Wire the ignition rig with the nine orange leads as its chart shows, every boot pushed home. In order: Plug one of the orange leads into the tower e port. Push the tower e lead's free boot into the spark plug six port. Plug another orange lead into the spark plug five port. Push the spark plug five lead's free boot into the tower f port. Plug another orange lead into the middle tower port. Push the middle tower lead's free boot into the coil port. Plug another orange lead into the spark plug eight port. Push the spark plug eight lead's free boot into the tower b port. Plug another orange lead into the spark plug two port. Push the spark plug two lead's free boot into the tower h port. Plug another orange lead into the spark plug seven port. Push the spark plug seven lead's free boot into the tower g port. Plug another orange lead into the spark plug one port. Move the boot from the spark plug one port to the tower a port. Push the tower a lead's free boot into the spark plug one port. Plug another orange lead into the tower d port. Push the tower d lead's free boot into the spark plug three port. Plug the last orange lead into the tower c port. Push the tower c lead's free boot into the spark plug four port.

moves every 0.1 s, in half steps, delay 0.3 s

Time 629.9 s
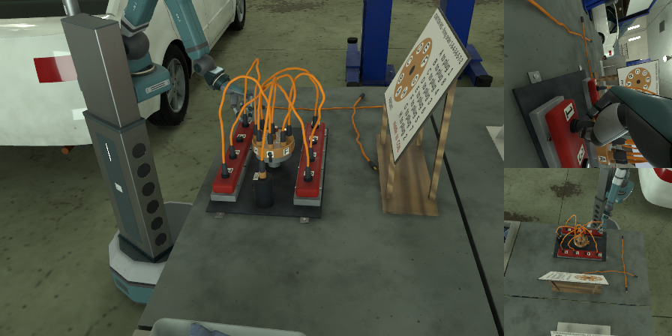C533 R484684608508583445600492503002t509535623i516558626m506545563e420560652

hold
Rt508523492i504477490
R496504499t503509498i501491497
R496500499t500499500i499501500
R497500500t500497500i499503500
Rt500495500i500504500
Rt503491500i500508499m500500503
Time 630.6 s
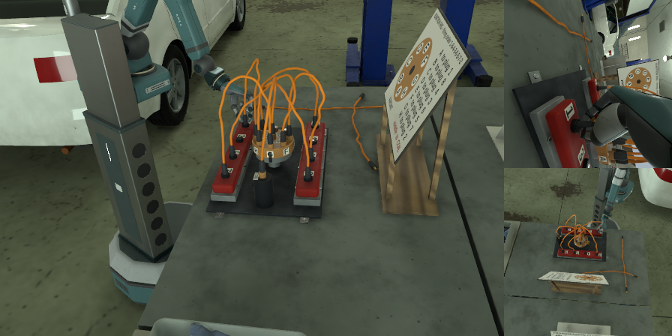C533 R484684608508583445600492503003t510534624i517559626m506545563e420560652

Rt503493500i499508499m500498507
Rt504496500i499505499m500497506
Ri500501500m500499506
Ri500499500m500501504
Rt501500501m500501504
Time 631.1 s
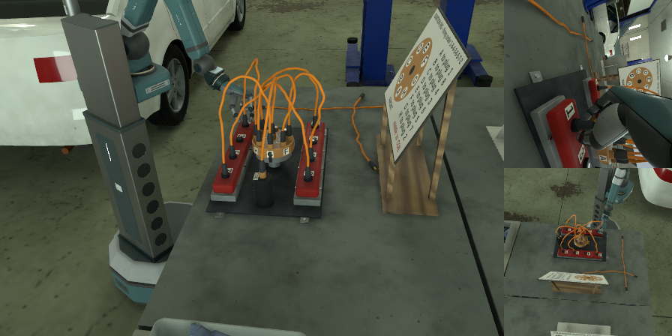C533 R483684608508583445600492502015t512526624i516567625m506545566e420560652

Ri500499500
R500498500m500500503
R496492507t501500500m499500503
R491484519503500500500m499500503
R485472532507502501500
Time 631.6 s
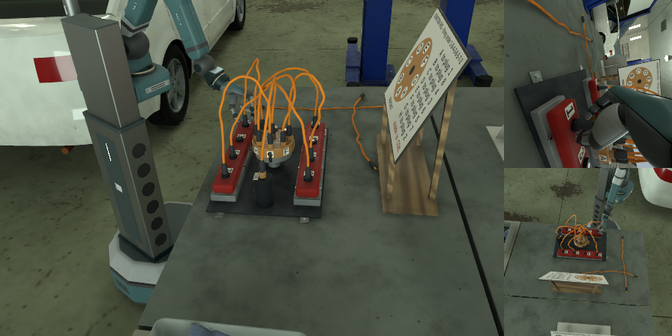C533 R483684608508583445600492502016t514525625i515569625m507544572e420560652

R475460542514504502500m500500499
R469446550526514501500
R462436554537524504500
R460430553547534505500
R461432546551544506500
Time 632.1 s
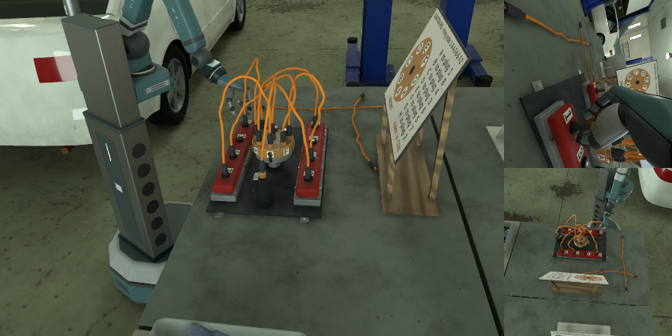C533 R480679614507586449600493501016t515525625i515569625m506543575e413555658

R467442537550548507500i500501500
R475452528546548506500
R480462519539544505500
R485472514530540503500
R488482508521532503500
